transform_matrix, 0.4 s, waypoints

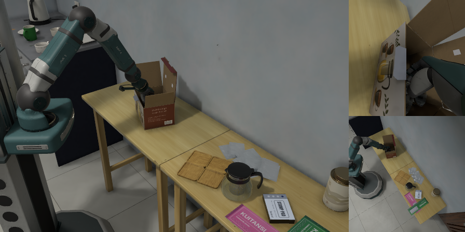R 467 361 75, 19 -24 -95, 40 90 -15, 23, tips 15 28 124, 21 66 126, 4 66 125. Base. Camera 550 -1075 923, 2 85 -53, 100 -3 -1
matrix: -0.898 0.399 0.186 0.467 0.351 0.904 -0.244 0.361 -0.266 -0.154 -0.952 0.075; gripper: 0.023; thumb: 0.015 0.028 0.124; index: 0.021 0.066 0.126; middle: 0.004 0.066 0.125
base: 0.000 0.000 0.000

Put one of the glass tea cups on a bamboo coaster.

matrix: -0.897 0.400 0.186 0.467 0.352 0.904 -0.244 0.361 -0.266 -0.153 -0.952 0.075; gripper: 0.011; thumb: 0.015 0.033 0.124; index: 0.021 0.059 0.126; middle: 0.004 0.061 0.125
